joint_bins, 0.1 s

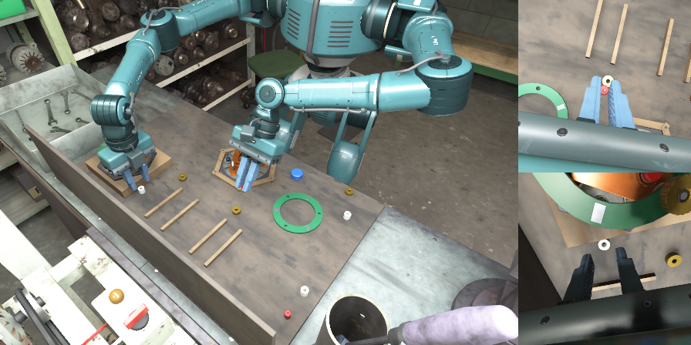R joints 83 25 -92 50 -92 83 -56, 612 -228 61, -1 -1 -100, -99 14 1, 29. L joints 93 21 -104 101 -121 70 -98, 525 27 109, 50 -6 -86, -11 -99 0, 11. Torso joints 370. Base. Camera 933 313 650, -60 -36 -71, -52 86 0

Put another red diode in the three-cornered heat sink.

128 128 128 128 128 128 128 66 128 119 129 135 126 136 141 0 128 128 128 128
